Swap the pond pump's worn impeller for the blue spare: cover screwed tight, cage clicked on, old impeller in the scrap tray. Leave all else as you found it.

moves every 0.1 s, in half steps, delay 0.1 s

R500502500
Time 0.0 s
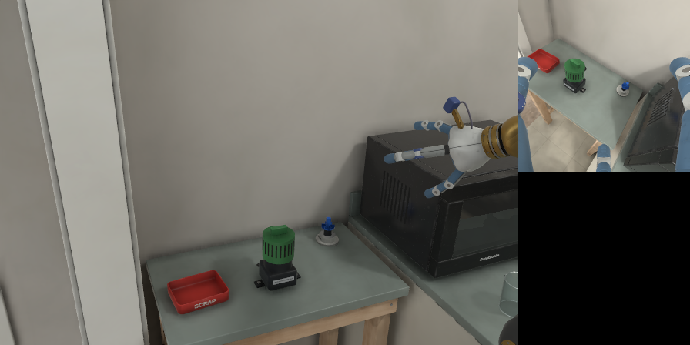C525 R579594473435546560575525561142t500418647i571541647m429541647e618557354

B503502500
B510509500
B520517500
B530525501
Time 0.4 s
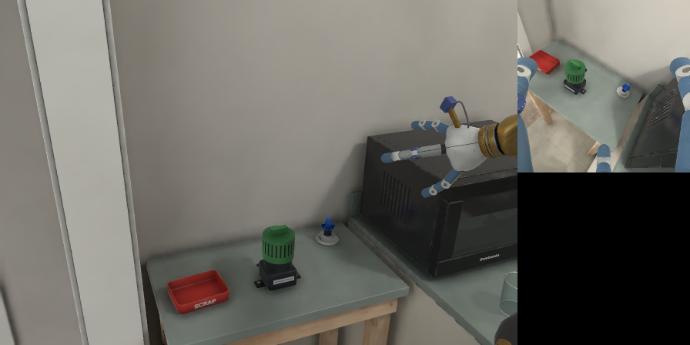C525 R574594474435546560575526561142t500418647i571541647m429541647e613557355

B538531501
B542535501
B544536501
B544536501
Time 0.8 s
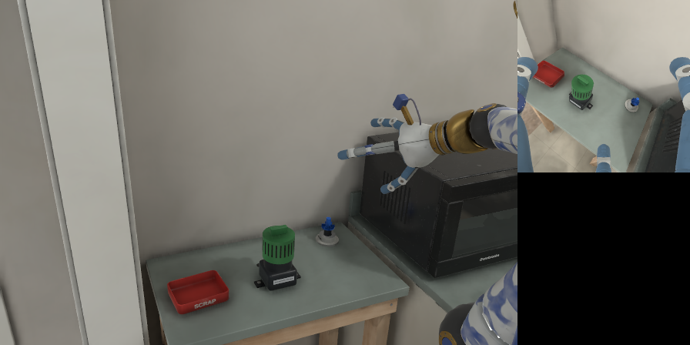C525 R551594478435546560575525562142t500418647i571541647m429541647e591557360

B541534501
B536529501
B528523500
B518515500
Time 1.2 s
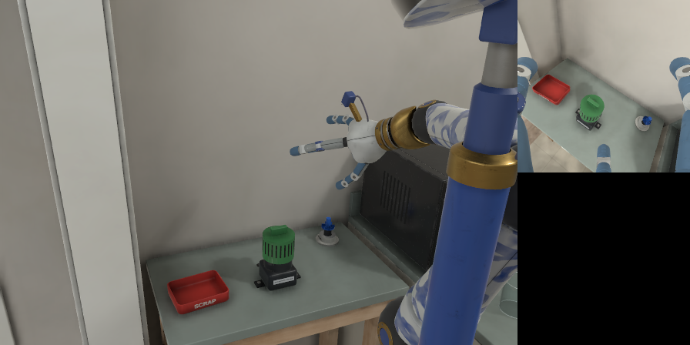C525 R531594483435546560575525562142t500418647i571541647m429541647e571557364

B508507500
hold
hold
hold
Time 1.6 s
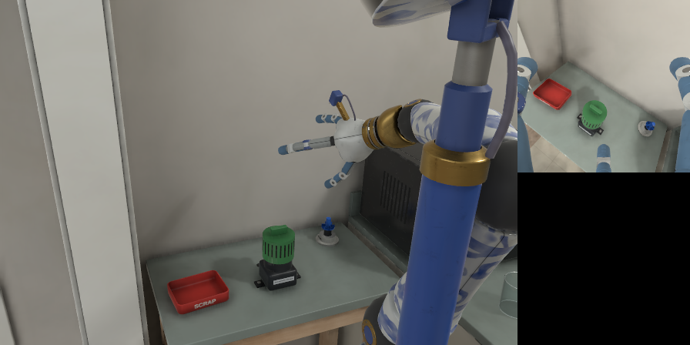C525 R529594483435546560575525562142t500418647i571541647m429541647e569557365

hold
R500504502498500501500
R496518509488506505500
R490542524472514512500
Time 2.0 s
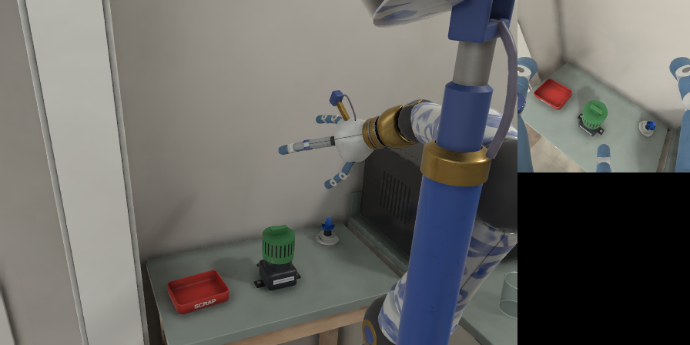C525 R529595484435547559575529559142t500418647i571541647m429541647e568556366

R483572537453526518500e483478564
R479598546437536524500e478474585
R477620546426546528500e472476602
R478632542424552527500
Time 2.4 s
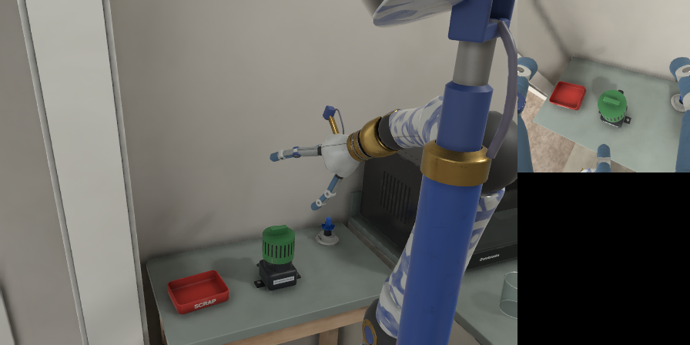C525 R524615493440561551577560519142t500418647i571541647m429541647e563551383

R480630532427552522500
R487616520436548518500
R491592510452540511500
R495558505472526506500
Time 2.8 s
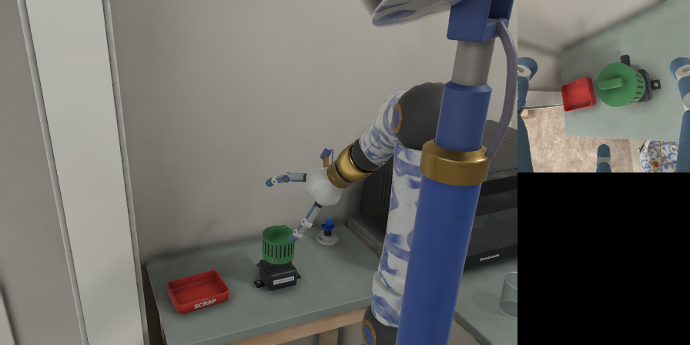C525 R521640497446575538565566463142t500418647i571541647m429541647e557550404

R498526501487512501500
hold
R500502498500500500500
hold
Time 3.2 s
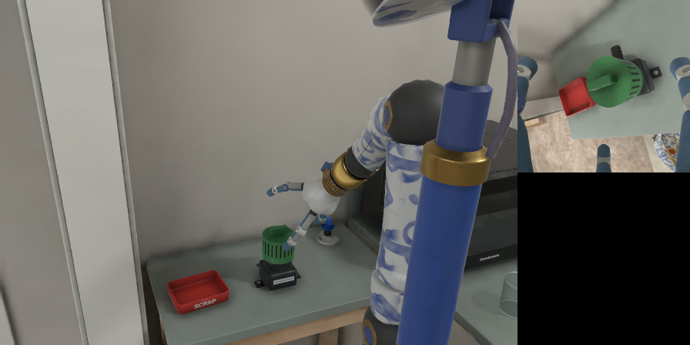C525 R521643497448577537563564456142t500418647i571541647m429541647e556550406

R500504500t500502500i499499500m501499500
R493520504t500507500i494497500m506497500
R483542510t500512500i490494500m510494500
R478558513t500511500i490495500m510495500
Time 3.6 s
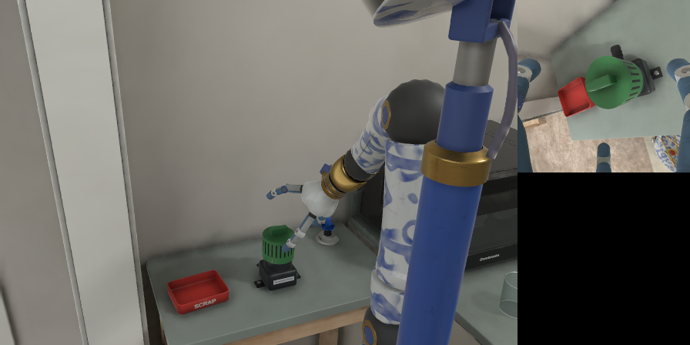C525 R519647498447577537563564456133t500426647i564537647m436537647e555551410

R476564515t500508500i491495500m509495500
R478562513t500506500i491495500m509495500
R478558513t500499500i497498500m503498500
R483546510t500498500i497498500m503498500
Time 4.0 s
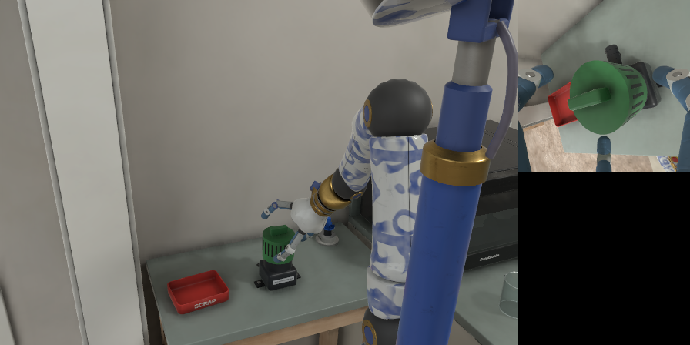C525 R514660501447577537563564456112t500434647i554532647m446532647e551554422

R488534507t500501500i497498500m503498500
R493520503t500504500
Rt500506500i497498500m503498500
Rt500505500i497498500m503498500
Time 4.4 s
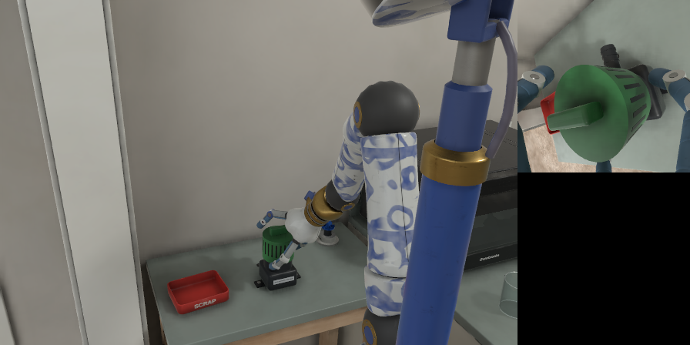C525 R513665502447577537563564456106t500436647i551530647m449530647e550555426

Rt500504500i497498500m503498500
Rt500504500i497498500m503498500
Rt500504500i497498500m503498500
Rt500504500i496498500m504498500
Rt500504500
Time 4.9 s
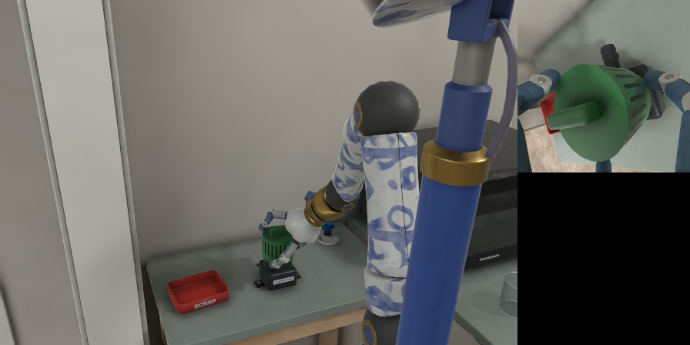C525 R513664502447577537562564456095t500442647i547527647m453527647e550555426

Rt500499500i496498500m504498500
Ri496498500m504498500
Ri496498500m504498500
Ri501500500m504498500
R500502500t500502500i500500499m500500499
Rt500513499i487492498m513492498
Rt500525497i472484493m527484493
R500500500t500533494i462478487m538478486
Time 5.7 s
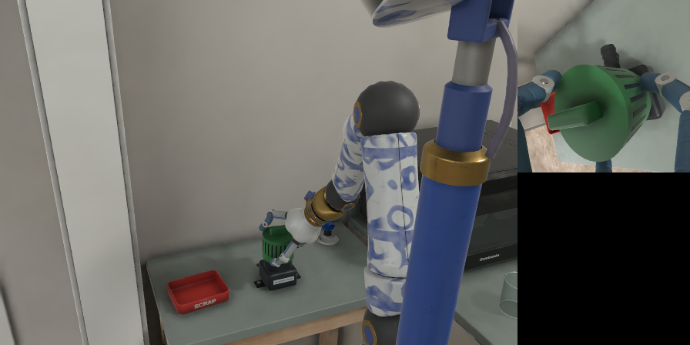C525 R513664502447577537563564456086t500445647i543524646m459524646e550555426

R500490500
R500474500
R502454499
R500448498i463479487
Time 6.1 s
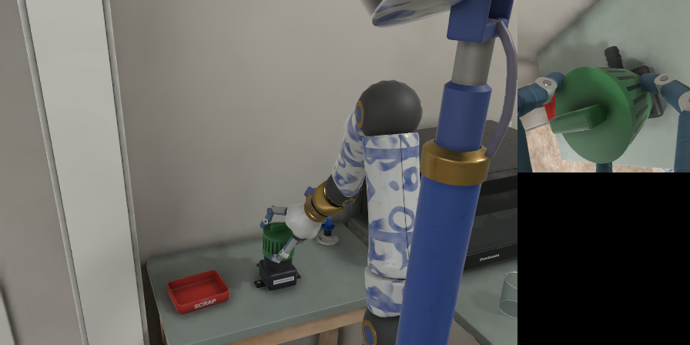C525 R513659502448577537563564456084t500447646i543525646m460524646e551554422

R500452500
R500460502
R500476500
hold
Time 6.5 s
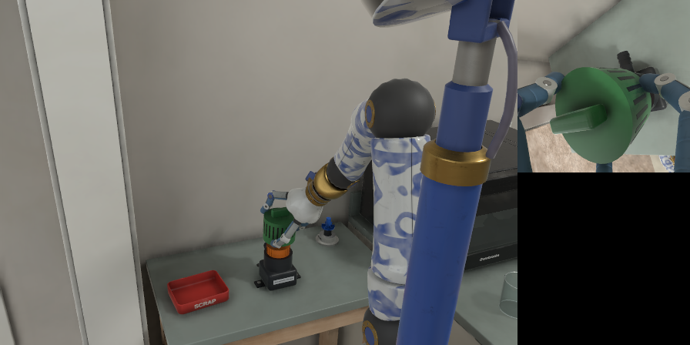C525 R513650502448577537563564456084t500447646i542525646m459524646e552552415

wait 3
Ri462479487m537478485
R500504502
hold
hold
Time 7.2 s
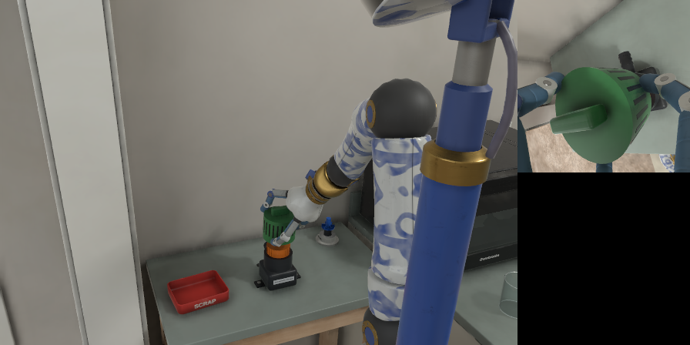C525 R513650503447577537563564456084t500447646i542525646m459524646e552552416

hold
R512490501500504500500
R528480503500510500500
R554494507500518500500t500528495i462480486
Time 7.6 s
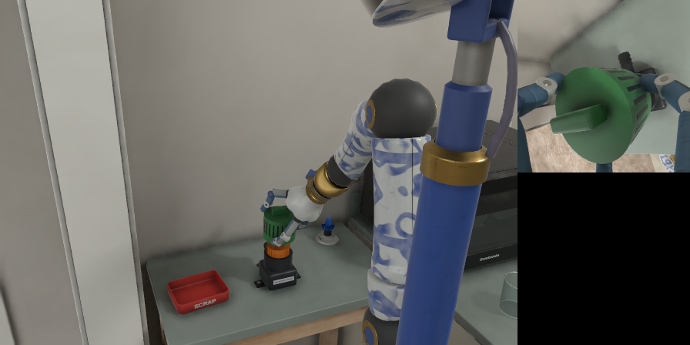C525 R514649503448577538562564454084t500447646i542525646m459524646e553552413

R573520511499520498500
R579542513498520500500
R575556512500520500500
R568570510500518500500
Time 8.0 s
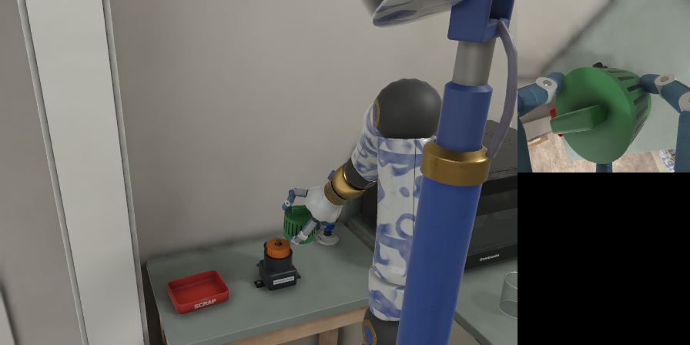C525 R530654505454577545554564446084t500447646i542525646m459524646e555552417

R560580508500516498500m538479485
R548586507500514498500
R536586504500512500500
R520576501500508500500
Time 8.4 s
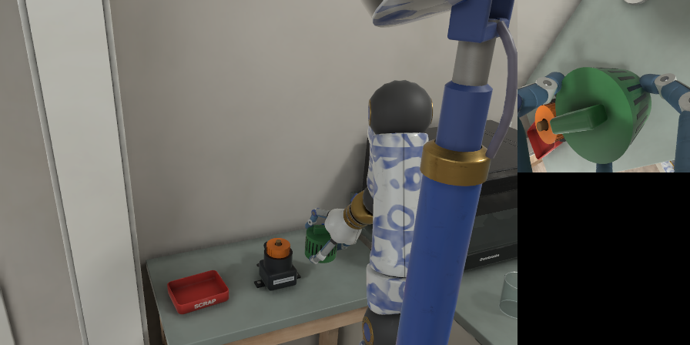C525 R541670507460577550548564440084t500448646i542525646m459525646e555558432

R508560500502506499500
R502544499i461481486
R500530500t500521497i470485492m530484491
R500518500t500507500i489495499m511494499
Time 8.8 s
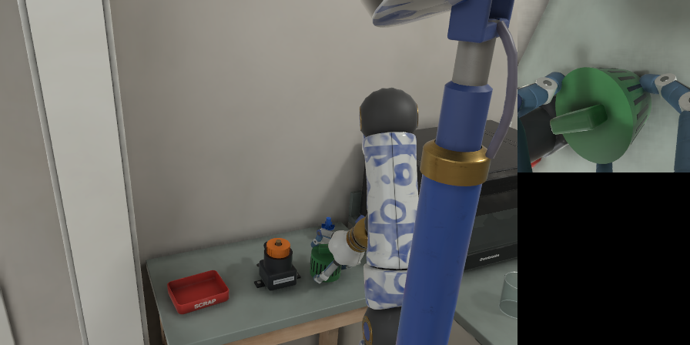C525 R543682507462576552546564439084t500448646i542526646m459525646e554562441

R500510500t500499500i501500500m500500501
Rt500499500i501500500m499500500
Rt500499500i501501500m499501500
Rt500499500i501501500m499501500
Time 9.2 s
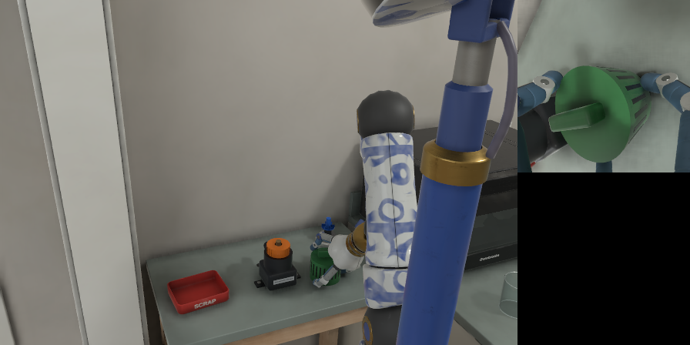C525 R543684508462577552546564439089t500444646i544526646m457525647e554563441

Rt500496500i505503500m494504500
Rt500490500i511506500m487508499
Rt500488500i516509500m481511499
Rt500494500i516509499m481512498
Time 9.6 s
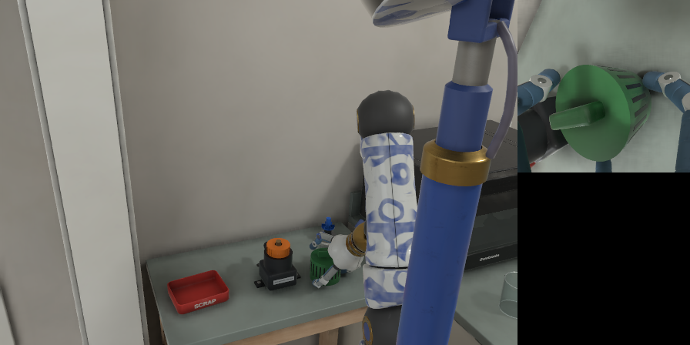C525 R543683508462576552546564439102t500437646i550528647m452527647e554563441

Ri513509498m484511497
R500506500i510509498m488511497
R500488500i507508498
R500464500i504507498m493510498
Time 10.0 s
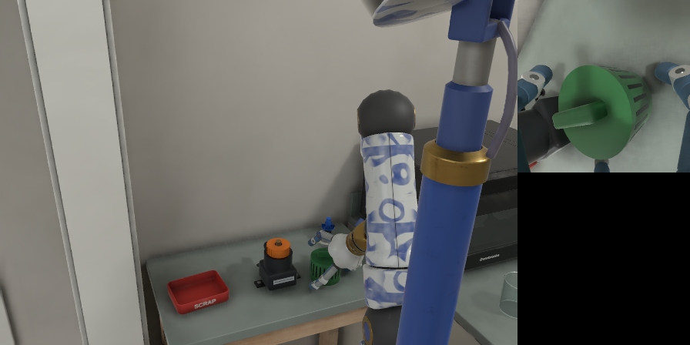C525 R543683508462577552546564439123t500433646i563534646m437533646e554562440

R498436500498500500500i497500500m501502500
R494422499494500499500t500502500i497498501m505497502
R480426497485500492500t500504500i493495501m511492502
R462438497477502486500t500503500i493495501m508494501
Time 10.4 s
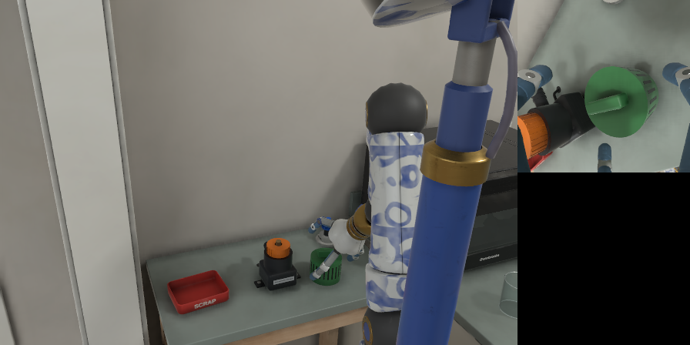C525 R542669507463579549547562437125t500434646i562537646m437538645e555555425

R447448498473504483500t500506500i489493501m510493501
R439456496471506483500t500505500i494496500
R438466493470508480500t500505500i492495500m509495500
R436474493468508478500t500505500m505497500
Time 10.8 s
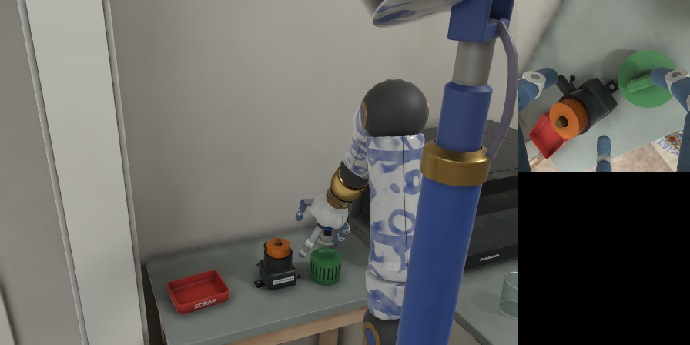C525 R531658506474591533551542425104t500441646i552530646m448530647e548553419

R436484491470506479500t500506500i495497500m508496500
R438494492470506479500t500507500i494497500
R444508493472506481500t500507500i491495500m509495500e434528538
R451522497474506481500t500507500i495497500m504497500e435534542
